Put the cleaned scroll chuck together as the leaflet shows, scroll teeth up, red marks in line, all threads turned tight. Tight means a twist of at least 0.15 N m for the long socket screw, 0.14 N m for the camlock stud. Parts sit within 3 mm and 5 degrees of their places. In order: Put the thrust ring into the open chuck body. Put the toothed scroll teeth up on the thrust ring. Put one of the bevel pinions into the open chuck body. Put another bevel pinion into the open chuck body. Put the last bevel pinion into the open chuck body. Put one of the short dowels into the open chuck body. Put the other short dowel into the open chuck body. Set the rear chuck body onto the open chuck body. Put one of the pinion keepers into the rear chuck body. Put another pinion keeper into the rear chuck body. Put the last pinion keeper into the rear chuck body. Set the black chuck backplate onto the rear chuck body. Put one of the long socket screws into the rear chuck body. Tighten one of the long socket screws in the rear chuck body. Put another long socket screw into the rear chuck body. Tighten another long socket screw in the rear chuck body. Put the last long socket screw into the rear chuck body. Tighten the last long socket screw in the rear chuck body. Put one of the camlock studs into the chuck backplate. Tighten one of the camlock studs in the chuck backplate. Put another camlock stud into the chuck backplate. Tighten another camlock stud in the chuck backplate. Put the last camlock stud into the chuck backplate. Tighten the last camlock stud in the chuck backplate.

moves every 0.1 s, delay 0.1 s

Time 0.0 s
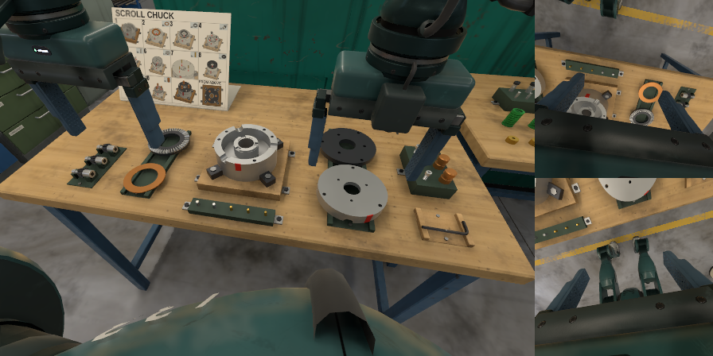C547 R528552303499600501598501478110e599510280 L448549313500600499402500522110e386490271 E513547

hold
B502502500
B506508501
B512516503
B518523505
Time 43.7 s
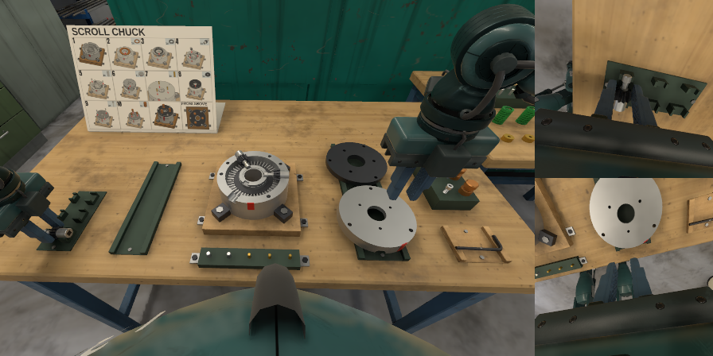C547 R552573309500600500600500495020e619527276 L386612312500600500502500600024e364538243 E502547

L500491500
L504484501500502500500
L511479502500507500500
L523476504500514500500
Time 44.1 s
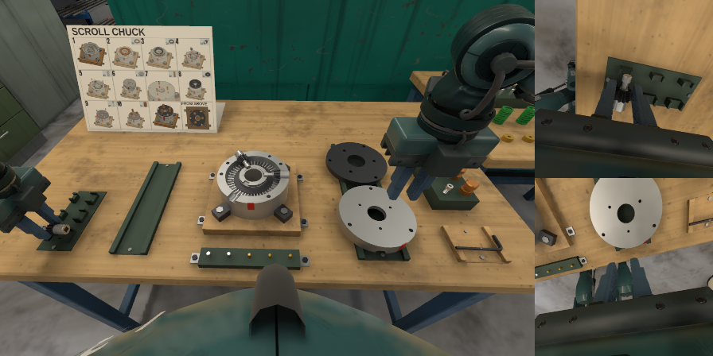C547 R552573309500600500600500495020e619527276 L388606313500600500507500600024e364537243 E502547

L537476506500522500500
L548479508500529501500
L554481510500533501500e507509535
L558482511500535500500
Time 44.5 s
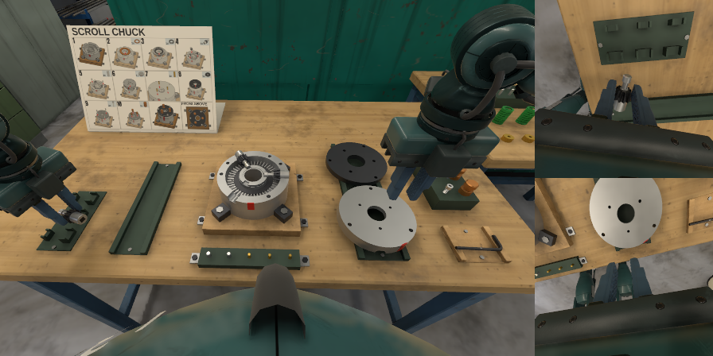C547 R552573309500600500600500495020e619527276 L410596317500600501551500586024e366541253 E502547

L559484511500535500500
L560487510499536500500
L559488511500536500500
L560488511500536500500
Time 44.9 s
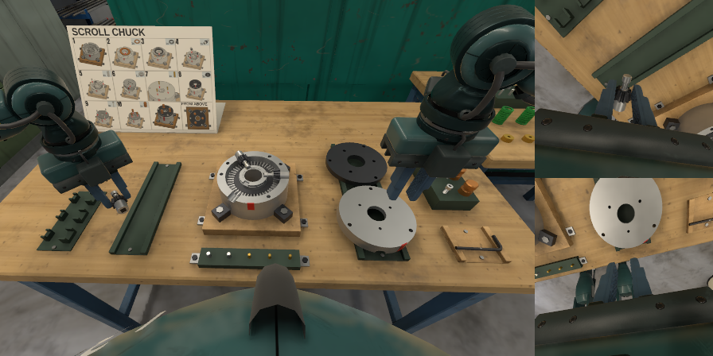C547 R552573309500600500600500495020e619527276 L432591321500600500584500554024e375545273 E502547

L560489511500536500500e537502550
L561491511500537500500e540500547
L561493511500537500500e544500543
L561494511500536500500e547500539
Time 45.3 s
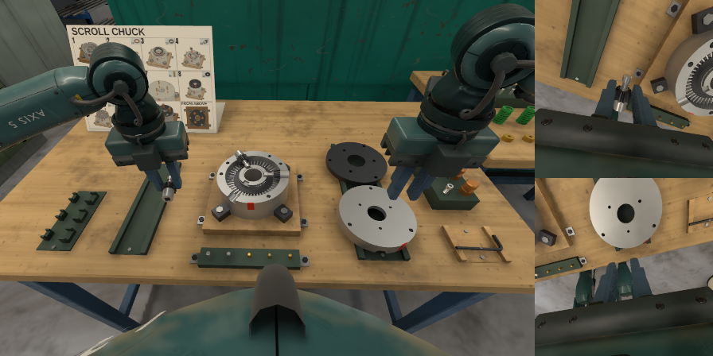C547 R552573309500600500600500495020e619527276 L458587326499600500600501503024e392546294 E502547

L559496511500535500500e547491534
L552499509500532500500e543487527
L543502508500527500500e535491519
L531506506500518499500
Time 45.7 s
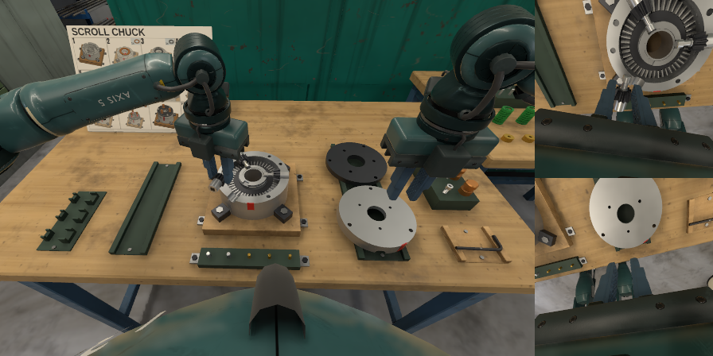C547 R552573309500600500600500495020e619527276 L480587330499600499590501457024e410542306 E502547

L518509504501510499500
L507511501501505499500
L501510500
L500507500
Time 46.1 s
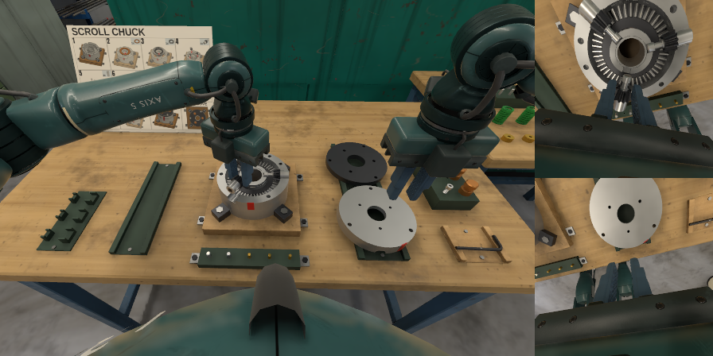C547 R552573309500600500600500495020e619527276 L485591331500600500585500448024e414544307 E502547

hold
hold
hold
L500503500
L499506500
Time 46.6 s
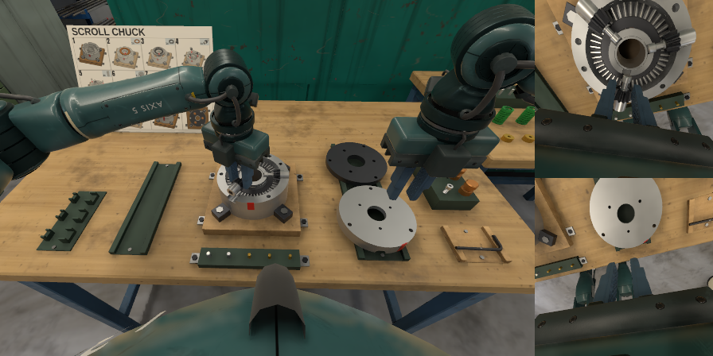C547 R552573309500600500600500495020e619527276 L485593331500600500586500448024e414545307 E502547

L499508500
L500509500
L500508500
L500505500
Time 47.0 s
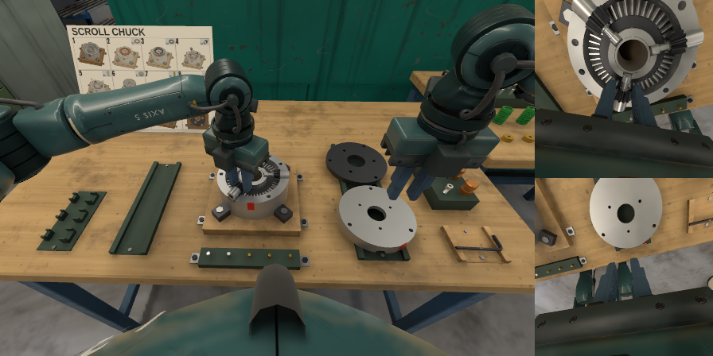C547 R552573309500600500600500495020e619527276 L485596331500600500586500448024e414547307 E502547

L500502500
hold
L500500500
hold
L500500500500500500510
L500500500500500500505
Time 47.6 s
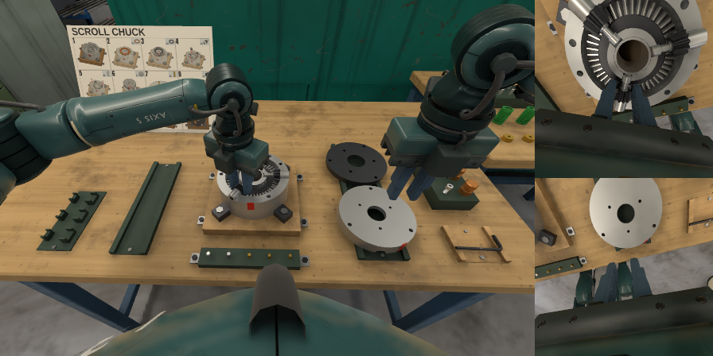C547 R552573309500600500600500495020e619527276 L485597331500600500586500448024e414547307 E502547

hold
hold
R499500500 L500499500
R494500499 L500494500
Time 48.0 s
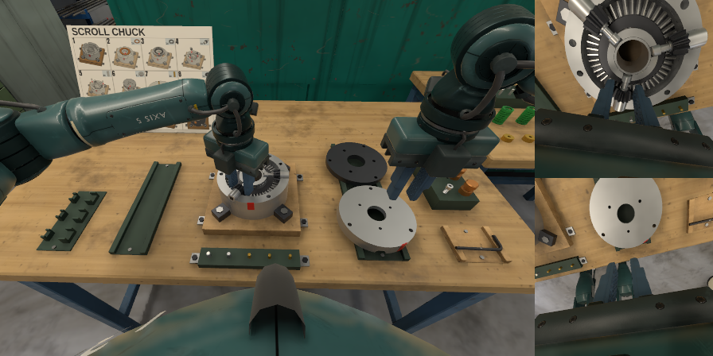C547 R552573309500600500600500495020e619527276 L485596331500600500586500448029e414547307 E502547

R486501499 L499487500
R472502498500501500500 L494482499
R459503497500502500500 L487479499
R448504495500503500500 L471480499
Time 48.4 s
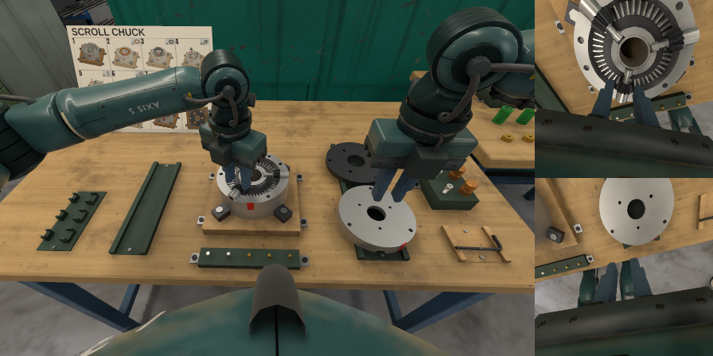C547 R539574308500600500600500493020e612526285 L481588331500600501586500448029e412544306 E502547

R441506494500504500500e454494539 L456483498
R438509494500505500500e448493537 L444485497
R438510495500505500500e445496533 L439487496
R440512495500506501500e443499527 L438489496
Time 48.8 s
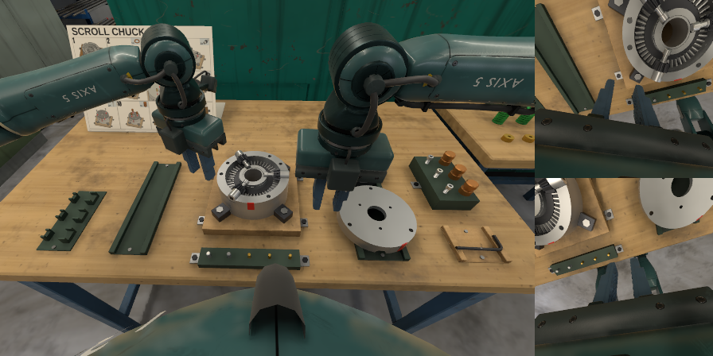C547 R513578306501600500599499486020e590523300 L457582329501600501586500448029e394541296 E502547

R439515494500506501500 L437491497
R440517495501506501500 L437493497
R441518495501506501500 L438493497
R443523495500507500500 L438494496
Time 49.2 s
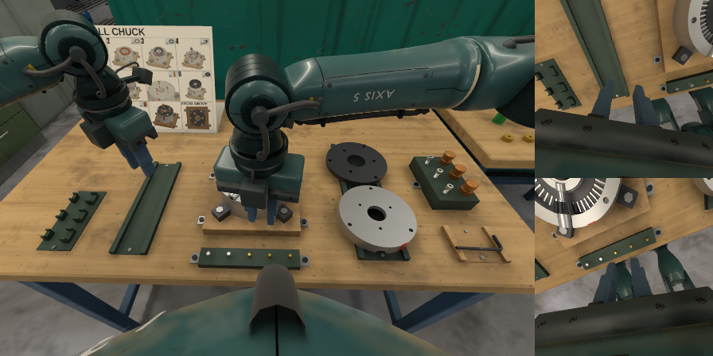C547 R487585303500600500597500477020e565525308 L430579328501600500585500448029e378539279 E502547

R446527495500507500500 L436494497
R456531496500505501500 L436496497
R468532498501504501500 L438497497
R482527500 L443498497
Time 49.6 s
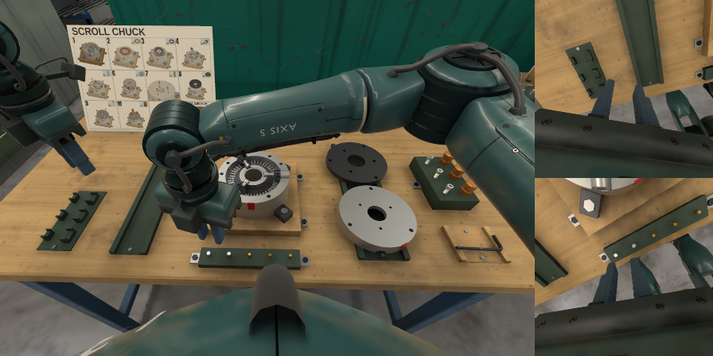C547 R470598301501600500595499470020e545532309 L403577326501600500586500448029e369538263 E502547

R493519500500501501500 L452500497500500501500
R499513500 L467502498
R501509501 L480503500
R501505501 L490502500
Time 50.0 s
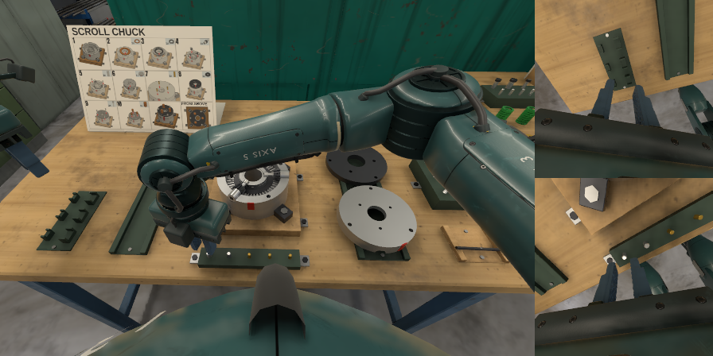C547 R469603302500600500595500469020e543536308 L390578326500600500586500448029e367537256 E502547

hold
R500500500
hold
hold
hold
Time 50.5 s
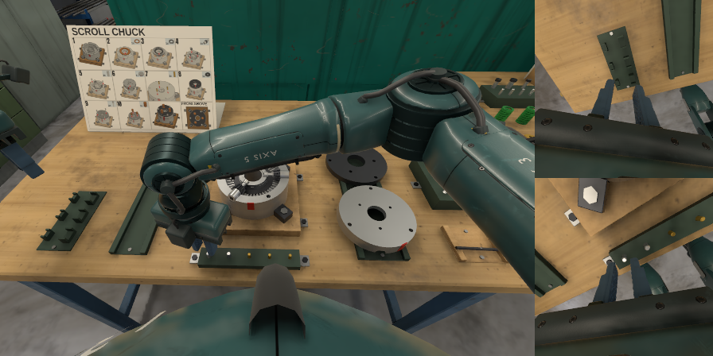C547 R469604302500600500595500469020e543536308 L390578326500600500586500448029e367537256 E502547

R500507500
R501514500
R501516500
R500513500
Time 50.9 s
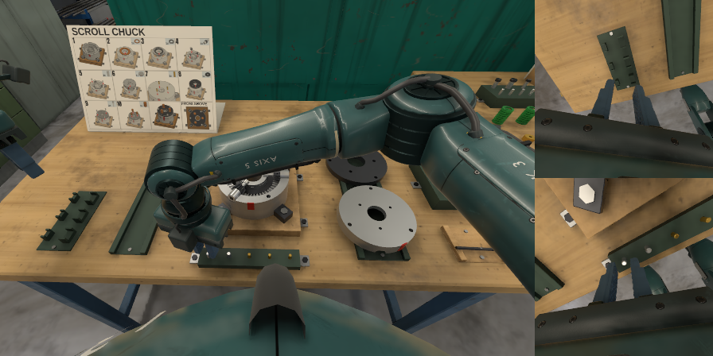C547 R470608302500600500595500469020e543539308 L390578326500600500586500448029e367537256 E502547

R500508500
hold
hold
hold
R500500500500500500480
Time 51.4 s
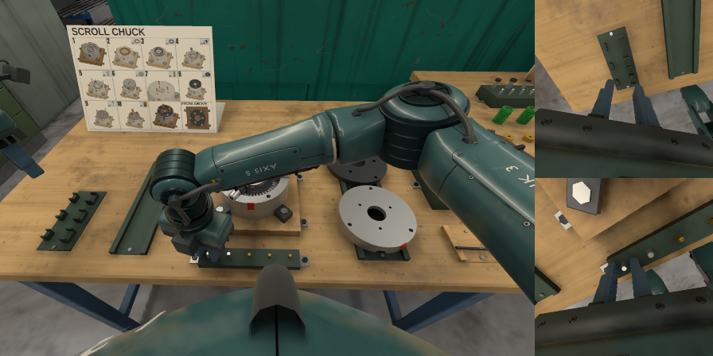C547 R470610302500600500595500469020e543540308 L390578326500600500586500448029e367537256 E502547

hold
hold
hold
hold
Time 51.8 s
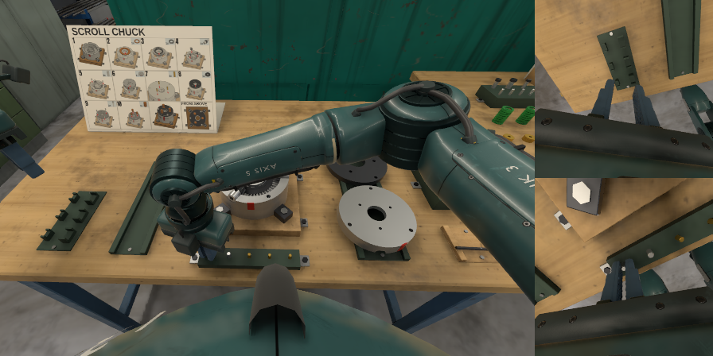C547 R470610302500600500595500469006e543540308 L390578326500600500586500448029e367537256 E502547

hold
R500496500
R500490500
R500479502
R501467506
R502458517
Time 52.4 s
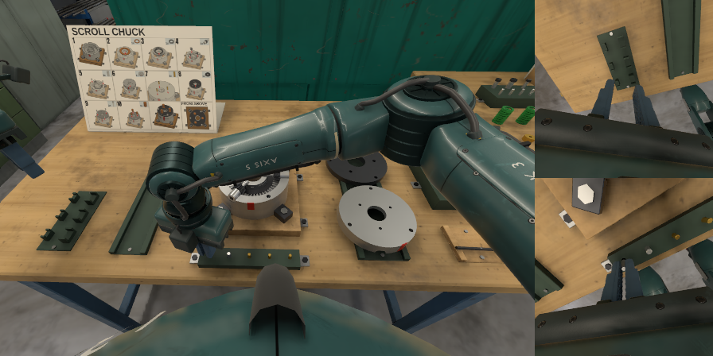C547 R470602303500600500595500469006e544535309 L390578326500600500586500448029e367537256 E502547

R504454531
R505459544
R506468554
R507478559
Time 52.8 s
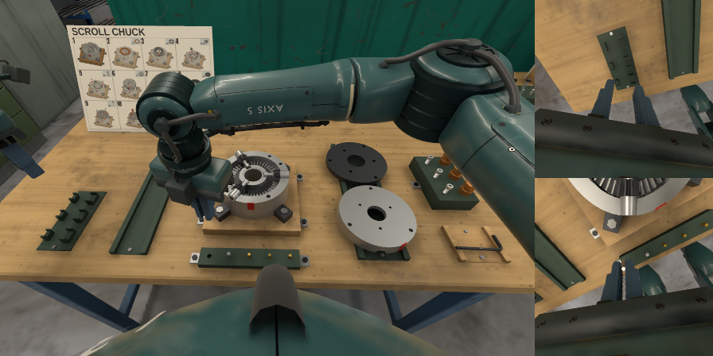C547 R472584320500600500595500469006e546528308 L390578326500600500586500448029e367537256 E502547

R507488561
R507497560
R507507553
R505513540
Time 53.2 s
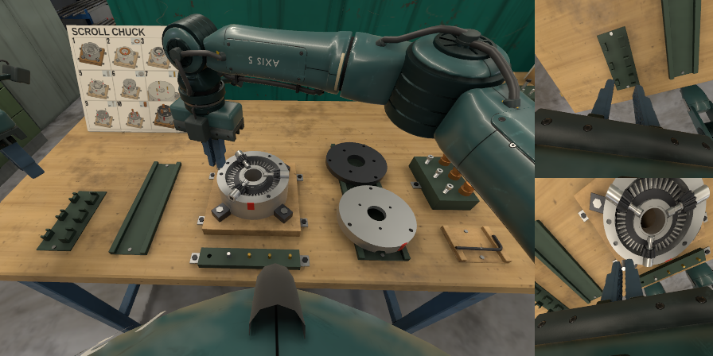C547 R475582345500600499595500469006e540529307 L390578326500600500586500448029e367537256 E502547

R502516522
R500515509
R500512503
R500508500
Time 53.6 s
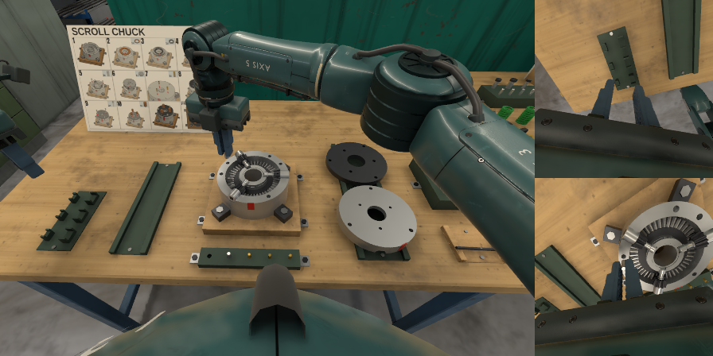C547 R475587351500600500595500469006e536532307 L390578326500600500586500448029e367537256 E502547

hold
hold
hold
R500501500
R500503500
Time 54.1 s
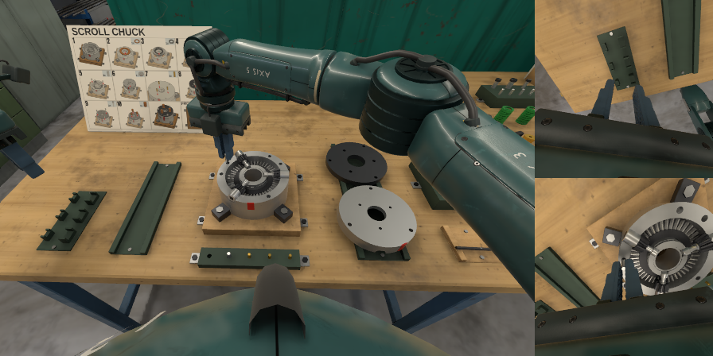C547 R475589351500600500595500469006e537533307 L390578326500600500586500448029e367537256 E502547

R500504500
R500505500
R500506500
R500506500
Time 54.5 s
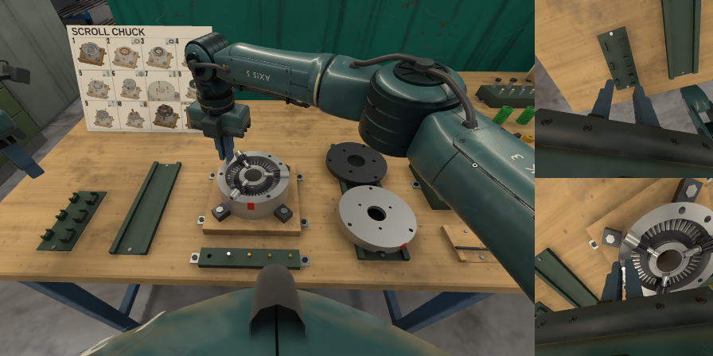C547 R475591351500600500595500469006e537534307 L390578326500600500586500448029e367537256 E502547

R500506500
R500506500
R500504500
hold
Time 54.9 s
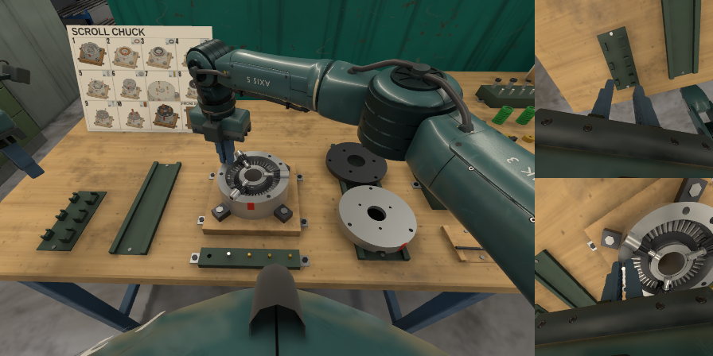C547 R475593351500600500595500469006e536535307 L390578326500600500586500448029e367537256 E502547

hold
R500500500
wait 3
R500500500500500500514
hold
hold
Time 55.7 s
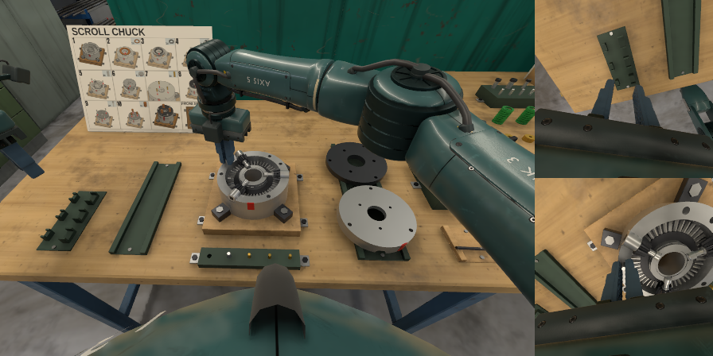C547 R475593351500600500595500469015e537535307 L390578326500600500586500448029e367537256 E502547

hold
hold
R500495500
R500490498
R501485489
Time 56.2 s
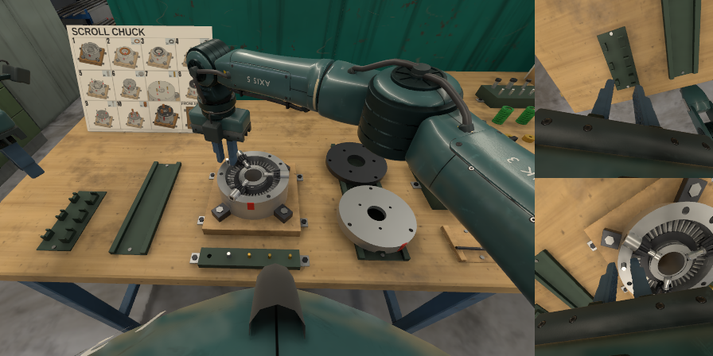C547 R475591350500600500595500469020e537534307 L390578326500600500586500448029e367537256 E502547

R502484478
R503485463
R504490449
R506495440
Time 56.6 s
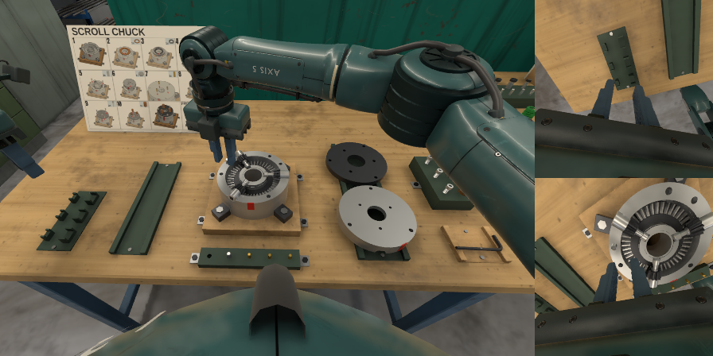C547 R476585339500600500595500469020e547529309 L390578326500600500586500448029e367537256 E502547

R506501437
R505511439
R504521442
R504530456
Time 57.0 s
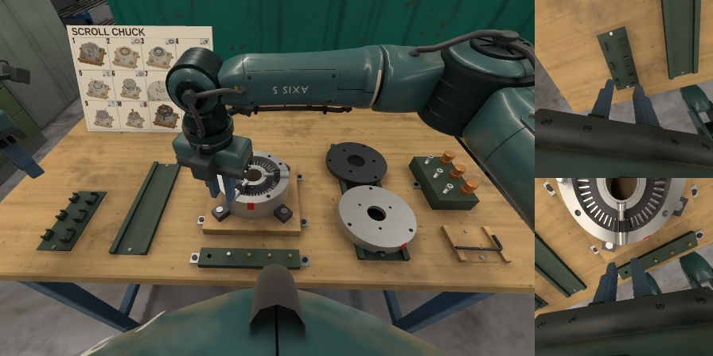C547 R479587313500600501595500469020e554529309 L390578326500600500586500448029e367537256 E502547

R503535469
R501530484
R500522493
R500514499
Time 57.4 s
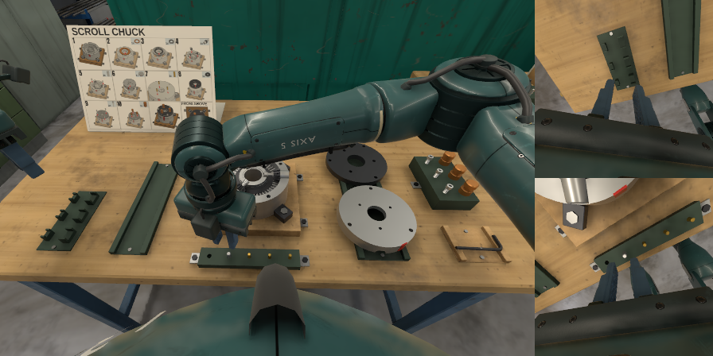C547 R480601301500600500595500469020e553535309 L390578326500600500586500448029e367537256 E502547

R500509500
R500505500
hold
hold
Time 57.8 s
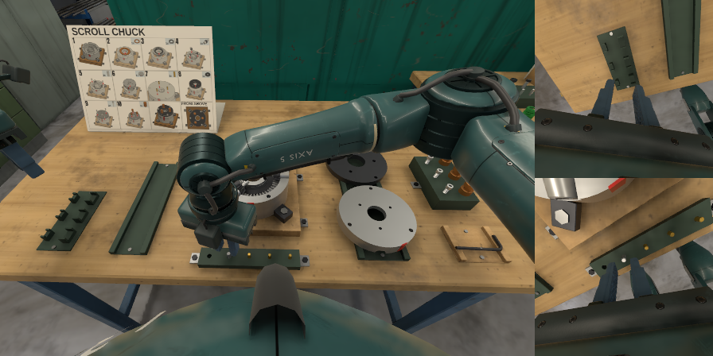C547 R480604301500600500595500469020e553537309 L390578326500600500586500448029e367537256 E502547

hold
R500507500
R500513500
R500515500
R500513500
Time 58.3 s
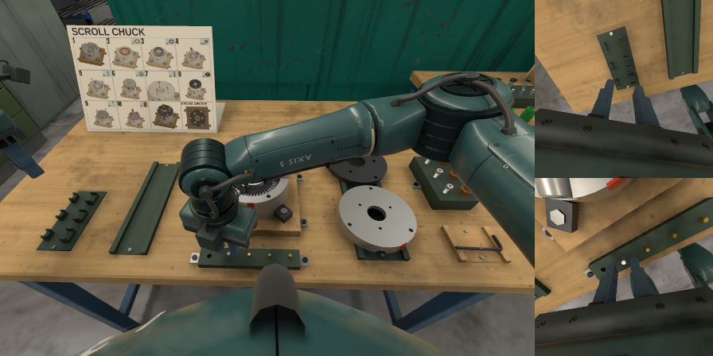C547 R480607301500600500595500469020e553539309 L390578326500600500586500448029e367537256 E502547

R500508500
R500503500
hold
hold
R500500500500500500480
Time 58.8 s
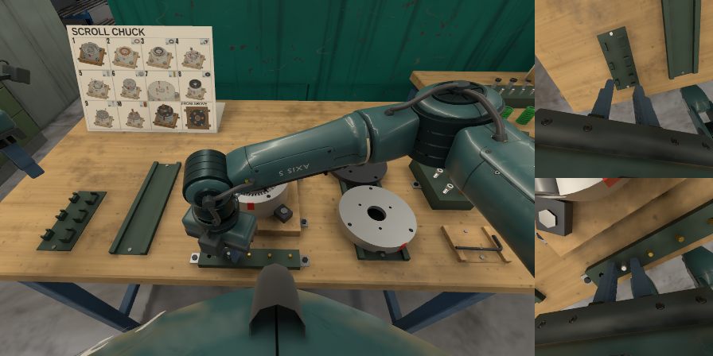C547 R480610301500600500595500469020e553540309 L390578326500600500586500448029e367537256 E502547

hold
hold
hold
R500499500
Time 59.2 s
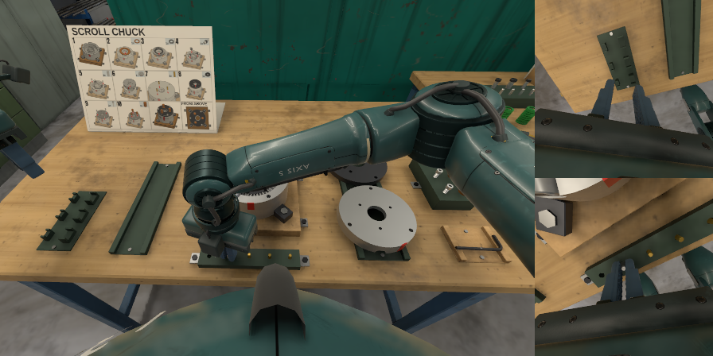C547 R480610301500600500595500469007e553540309 L390578326500600500586500448029e367537256 E502547

R500494500
R500486501
R501474502
R503464505
